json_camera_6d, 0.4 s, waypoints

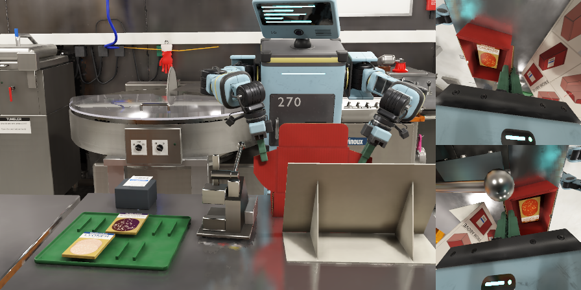R 147 38 1631, 22 95 22, 7 -24 97, 3. L 454 51 1613, -41 88 25, -5 25 -97, 2. Base. Camera 1493, -1 -97 -24
{"right": {"position": [0.147, 0.038, 1.631], "rotation": [-0.973, 0.194, 0.122, 0.073, -0.239, 0.968], "gripper": 0.003}, "left": {"position": [0.454, 0.051, 1.613], "rotation": [0.911, 0.409, 0.059, -0.052, 0.253, -0.966], "gripper": 0.002}, "base": [0.000, 0.000, 0.000]}

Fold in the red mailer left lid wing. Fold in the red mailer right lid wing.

{"right": {"position": [0.147, 0.038, 1.633], "rotation": [-0.966, 0.178, 0.188, 0.143, -0.241, 0.960], "gripper": 0.000}, "left": {"position": [0.454, 0.051, 1.615], "rotation": [0.911, 0.394, 0.120, 0.018, 0.252, -0.968], "gripper": 0.001}, "base": [0.000, -0.001, 0.000]}
